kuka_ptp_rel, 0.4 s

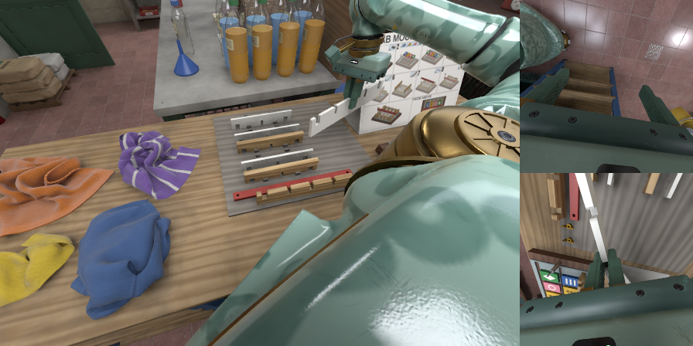R joints 103 108 -85 111 146 -137 -24, 264 -557 1001, -15 2 -99, 97 -18 -15, 8. L joints 82 128 -72 117 135 -107 -10, 204 578 1013, 1 0 -100, 58 82 1, 110. Torso joints 286. Base. Head -48 54. Camera 136 -55 1311, 39 -44 -81, -74 -67 0

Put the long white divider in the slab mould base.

R: PTP_REL {A1 -0.45, A2 4.67, A3 -3.62, A4 2.89, A5 -5.19, A6 4.90, A7 -7.23}
R: GRIP(0.0)
L: PTP_REL {A1 -0.03, A2 0.09, A3 0.16, A4 0.02, A5 0.15, A6 -0.09, A7 0.00}
